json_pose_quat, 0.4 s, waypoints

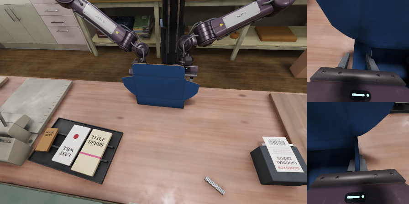R 425 -218 826, 62 -13 -77, -19 -98 2, 9. L 460 -10 864, 57 -11 -82, -20 -98 -1, 49. Base. Camera 908 -124 1390, -60 -4 -80, 3 100 -7
{"right": {"position": [0.425, -0.218, 0.826], "rotation": [0.039, 0.938, -0.087, 0.334], "gripper": 0.009}, "left": {"position": [0.460, -0.010, 0.864], "rotation": [0.026, 0.948, -0.097, 0.301], "gripper": 0.049}, "base": [0.000, 0.000, 0.000]}

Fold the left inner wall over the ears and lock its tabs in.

{"right": {"position": [0.426, -0.217, 0.824], "rotation": [0.040, 0.935, -0.084, 0.342], "gripper": 0.007}, "left": {"position": [0.466, -0.009, 0.835], "rotation": [0.012, 0.935, -0.101, 0.340], "gripper": 0.036}, "base": [0.000, 0.000, 0.001]}
